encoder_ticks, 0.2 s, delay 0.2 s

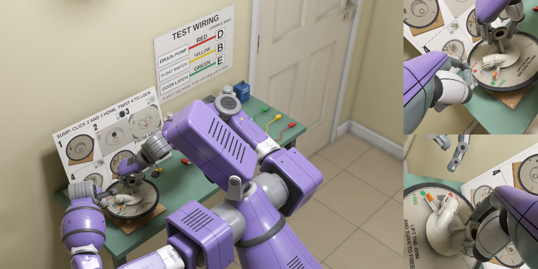R joints 142 9 -90 102 72 -74 51, 490 131 105, 14 -15 -98, 72 69 0, 21, tips 13 28 123, 21 63 125, 5 64 126, -13 59 121. L joints 29 97 25 120 110 -69 11, 430 287 124, -14 -13 -98, -90 43 7, 0, tips 32 -78 94, 29 -110 121, 5 -40 64, -10 -37 58. Torso joints 292. Base. Camera -588 797 1337, 57 -52 -63, -68 -73 -1
3669,2149,1030,3211,2866,1203,2627,21,13,28,123,21,63,125,5,64,126,-13,59,121,2379,3156,2335,3409,3302,1265,2178,0,32,-78,94,29,-110,121,5,-40,64,-10,-37,58,292,0,0,2048

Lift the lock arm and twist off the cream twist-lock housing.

3701,2192,1050,3224,2913,1194,2588,6,15,47,118,20,51,121,5,52,121,-13,57,121,2378,3157,2335,3409,3302,1266,2179,0,32,-78,94,30,-110,121,5,-40,64,-10,-37,59,292,0,0,2048
